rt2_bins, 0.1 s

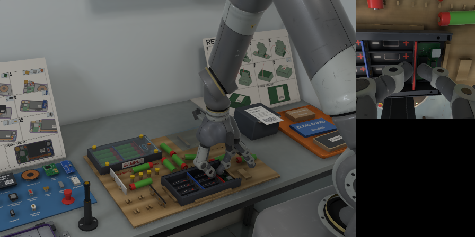R 510 -24 48, 0 -13 -99, 3 -99 13, 5, tips 0 -16 176, 30 109 170, 0 12 178, -30 101 174. Camera -261 594 720, 75 -47 -47, -49 -87 7

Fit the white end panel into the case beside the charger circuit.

0 128 128 128 128 128 128 232 128 128 128 128 131 125 128 128 128 128 132 125
